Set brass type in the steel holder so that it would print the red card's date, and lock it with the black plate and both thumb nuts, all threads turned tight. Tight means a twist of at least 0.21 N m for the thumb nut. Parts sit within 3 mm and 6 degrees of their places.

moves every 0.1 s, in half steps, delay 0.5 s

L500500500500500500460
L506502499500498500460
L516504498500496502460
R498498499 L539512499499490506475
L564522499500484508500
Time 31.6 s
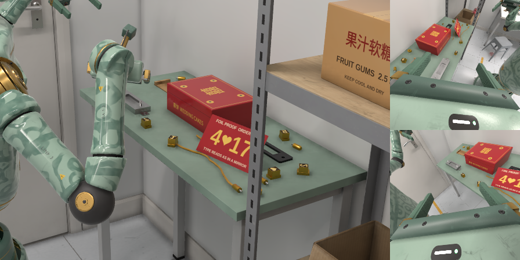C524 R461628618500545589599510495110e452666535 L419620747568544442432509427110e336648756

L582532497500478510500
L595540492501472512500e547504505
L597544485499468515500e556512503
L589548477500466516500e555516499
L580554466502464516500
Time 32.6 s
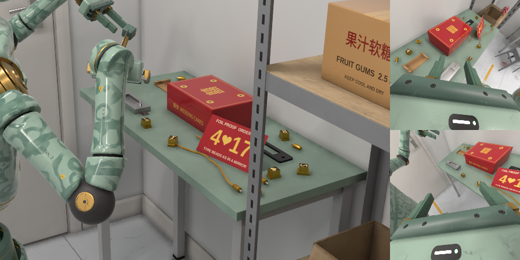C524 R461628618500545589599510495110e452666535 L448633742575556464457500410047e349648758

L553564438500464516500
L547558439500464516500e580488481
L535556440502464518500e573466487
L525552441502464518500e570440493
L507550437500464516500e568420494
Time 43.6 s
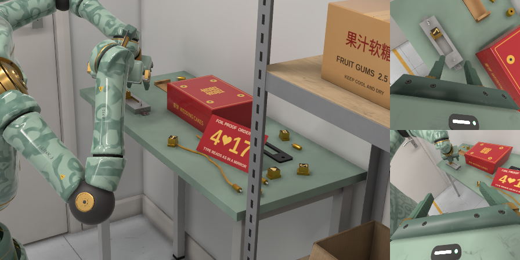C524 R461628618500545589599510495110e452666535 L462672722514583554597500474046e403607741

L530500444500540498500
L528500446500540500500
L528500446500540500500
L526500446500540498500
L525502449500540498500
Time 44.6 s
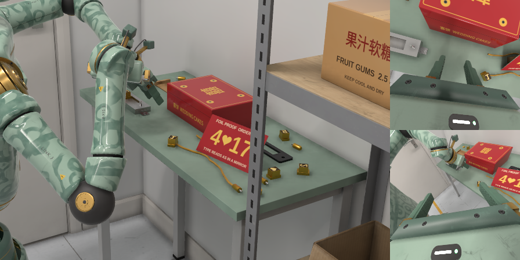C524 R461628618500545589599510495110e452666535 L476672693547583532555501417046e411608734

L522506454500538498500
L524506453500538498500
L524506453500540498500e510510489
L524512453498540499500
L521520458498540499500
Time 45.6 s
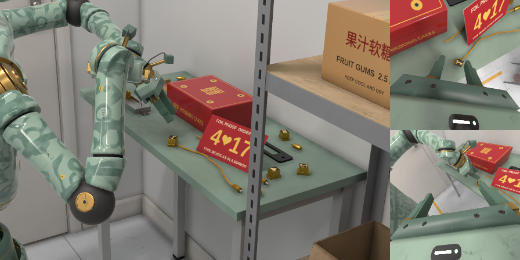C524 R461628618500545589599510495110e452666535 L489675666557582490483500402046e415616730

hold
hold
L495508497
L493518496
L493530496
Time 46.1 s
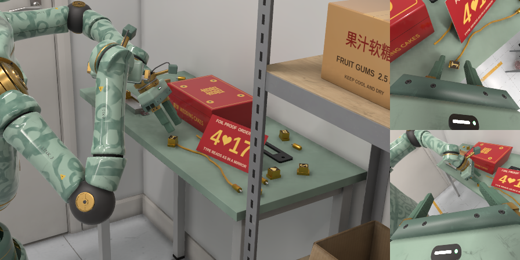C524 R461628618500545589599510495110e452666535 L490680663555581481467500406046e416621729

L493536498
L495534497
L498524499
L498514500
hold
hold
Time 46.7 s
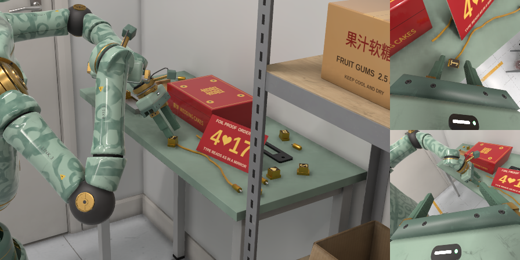C524 R461628618500545589599510495110e452666535 L490684662555581481467500406046e416623729

L500498500500500500460
L500498500500500500460
L498498500500500500460
L498500500500500500490
L500500500500500500490
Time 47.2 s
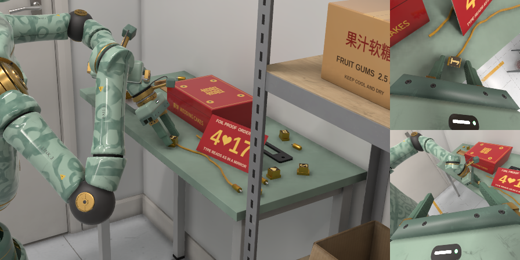C524 R461628618500545589599510495110e452666535 L489690662555581481467500406046e416627729

L500500500500500500490
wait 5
L500488500
L498476500500498500500
L496468507500492500500
L489470515500484500500
L486470526500472500500
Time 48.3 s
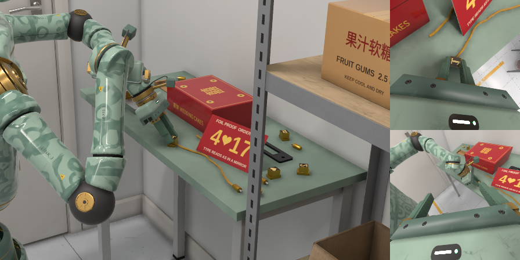C524 R461628618500545589599510495110e452666535 L489690662555582481467500406023e416627729

L483472533500464500500
L480474538500462500500
L480476538502462500500
L478480538502462500500e496472501
L478482538500460500500e496472501
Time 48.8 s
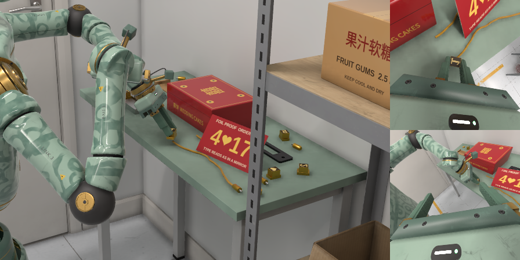C524 R461628618500545589599510495110e452666535 L488684664556582486475500403023e416624730

L479486540500460500500
L479488540502462500500
L479490542502462500500
L477490542500462500500
L475492543500460500500
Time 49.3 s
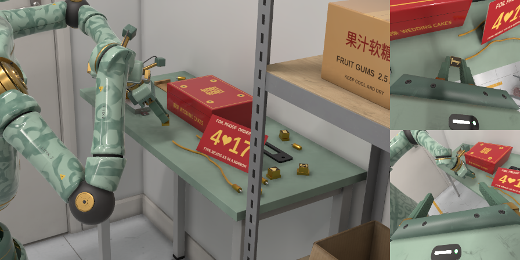C524 R461628618500545589599510495110e452666535 L483678674558581506510500401023e414617732

L476494545502460501500
L476494547502462501500
L474496547500462500500e493478504
L473496550500460500500e492470502
L473496552500460500500
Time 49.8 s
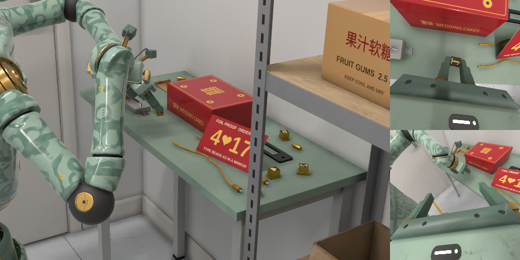C524 R461628618500545589599510495110e452666535 L478676686552581525544499410023e413613732

L473498552500462500500
L471500552502462500500
L473498550502460501500
L474498547500460502500
L474498547500462500500
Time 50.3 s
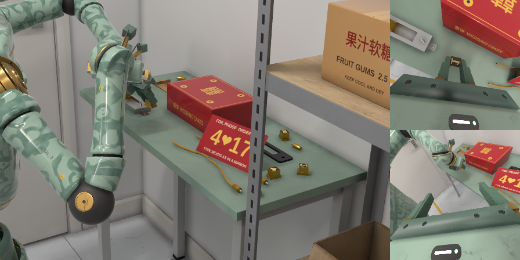C524 R461628618500545589599510495110e452666535 L471675699540582542573500432023e411608733

L474500547502462500500
L476500545502462500500
L477500542500462500500
L479498540500460500500
L477498541500460500500
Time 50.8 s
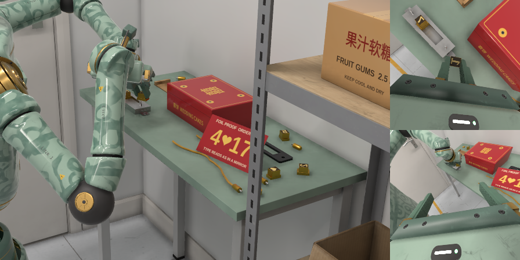C524 R461628618500545589599510495110e452666535 L465675712522582553592500462023e409607736

L477500541502462500500
L477500542500462500500
L478500544500462500500
L478500544500462502500
L477502541502462501500
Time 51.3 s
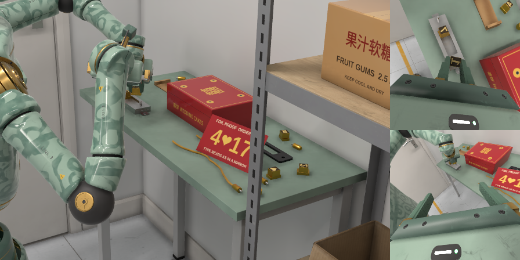C524 R461628618500545589599510495110e452666535 L459675724502582558600500497023e406608738

L480506536502462500500
L486512526502470500500
L491514514500478500500
L497508505500488500500
hold
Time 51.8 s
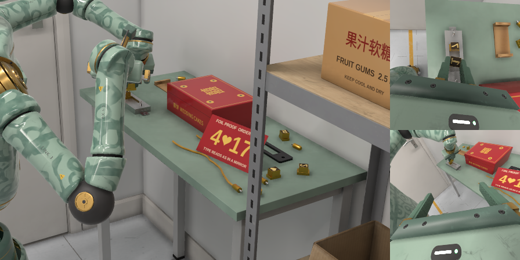C524 R461628618500545589599510495110e452666535 L454676736481582555595500532023e404609741

hold
hold
L500502500501502498500
L502508501503502495500
L503516503504500493500
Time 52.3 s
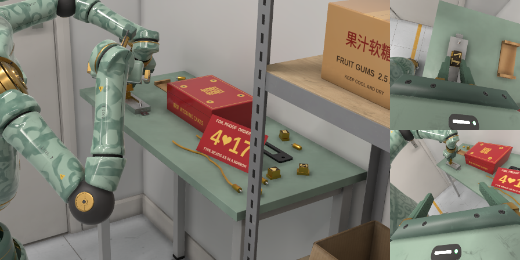C524 R461628618500545589599510495110e452666535 L451679741470582550586500551023e404612742

L503520505504500493500
L501522504
L500518500
L500516498
L500512500
L498506500
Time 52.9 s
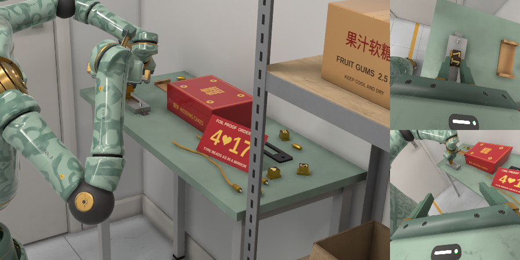C524 R461628618500545589599510495110e452666535 L452681741473582551586497550023e404613742

L496502499499500502500
L496502501498500507500
L499504502496500507500
L499506502497500505500
L498508500
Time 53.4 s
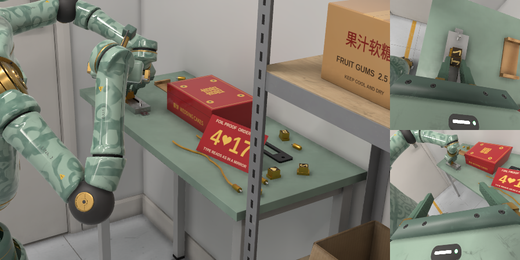C524 R461628618500545589599510495110e452666535 L452686742475582552586495550023e404617742

hold
hold
hold
hold
L500500500500500500517
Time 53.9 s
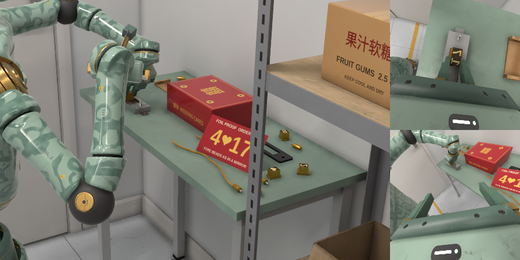C524 R461628618500545589599510495110e452666535 L452687742471582550586500550023e405618741

hold
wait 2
R499502494498500500500 L498494500
R500506482494502499500 L498480500
R503514460489504498500 L501458496498500500500
R505526435481506498500 L505436486496500499500
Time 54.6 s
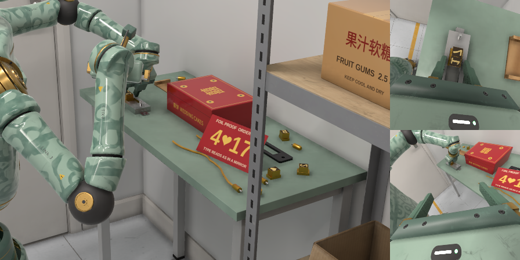C524 R460628618500545589599510495110e452666535 L452688742471581550586499550040e405618741

R506536414475508500500e453484433 L512430474495500497500
R505540402473508500500e443486433 L518442465493500496500
R506542398473508498500e434488438 L524450455493498496500
R506542398475508498500e427490443 L529446448490498494500
R506542396475508500500e429490451 L525448451490498494500
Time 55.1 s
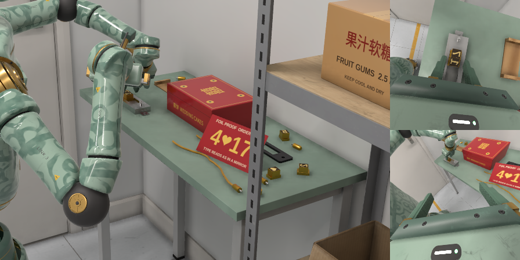C524 R461630613502550586599509493110e450665531 L452682742471582550586500550040e405615742

R505542394473508500500e430486455 L518460465493500496500
R506542398471508499500e433480461 L510478481
R506540404471506499500e436478464 L502490493
R504532423475506500500
R504520448482506500500
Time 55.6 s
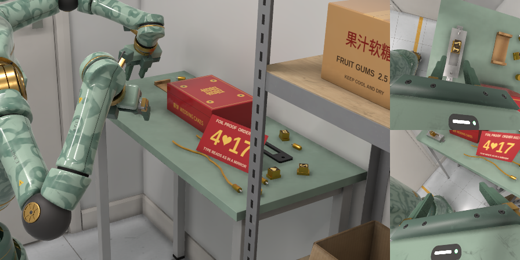C524 R463641587508568573598506484110e434663515 L458667731474586544586500551040e407607738

R501512471487504499500
hold
hold
hold
hold
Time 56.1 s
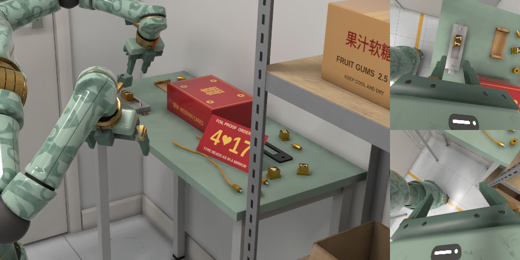C524 R464650564512582556597501477110e417659505 L459663727475587542586500551040e408604735

B502498499
B505495499
B508491498
B511487497
B514484495
B518481494
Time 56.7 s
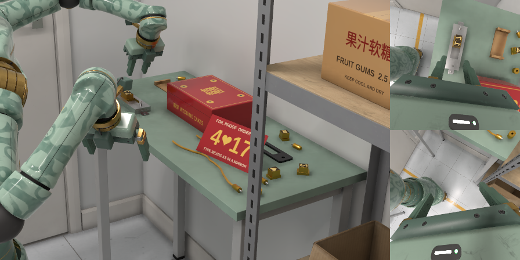C524 R464651561513584553597500476110e414657504 L460663727475587542586500551040e408604735

R502500500 B520478494
B522475493
B524473493
B525472492
B526470492
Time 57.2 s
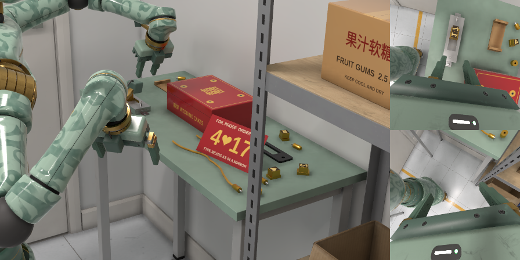C524 R471651556514584552597500475110e420657500 L468663722476587542587500550040e416604732

B527470491
B527470492
B526471492
B525471492
B524473492
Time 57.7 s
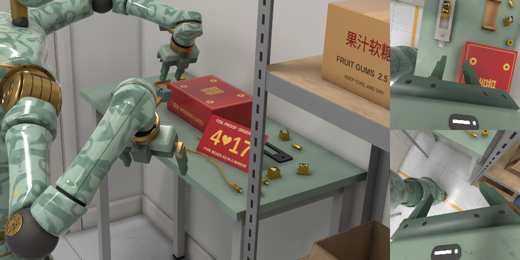C524 R484651546515584552596500472110e433657491 L486663712477587543588500548040e435604722

B523475493
B521477494
B519479494
B516482495
B512486496
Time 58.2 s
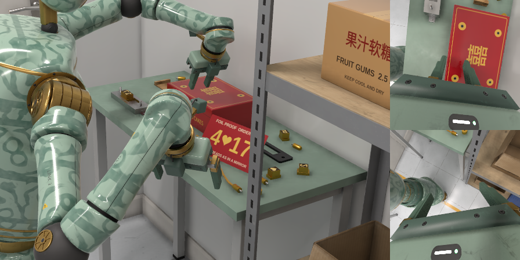C524 R503651532517584552595500469110e448657479 L510663698478587543589500545040e457604711

B509490497
B506493498
hold
hold
hold
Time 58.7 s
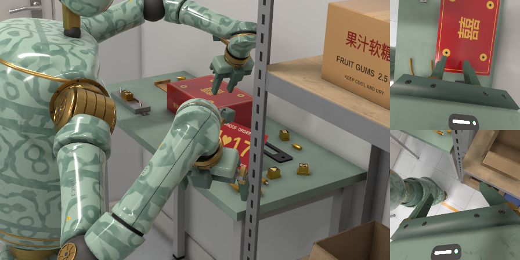C524 R515652522518584551594500467110e459657470 L525663688479587544590500543040e473604701

hold
hold
hold
hold
L501496487498500499506
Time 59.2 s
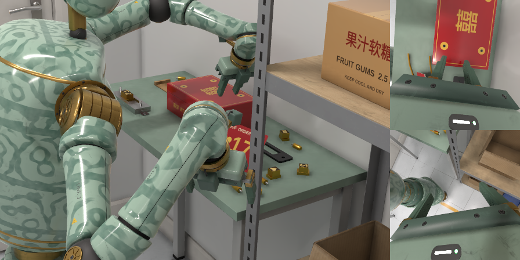C524 R517652520518584551594500467110e462657468 L528663686479587544590500543040e477604699

L506492472493500498500
L516486447488498495500
L529480425484498492500
L537480407481498490500
L540484400481498490500
L541490398481498490500
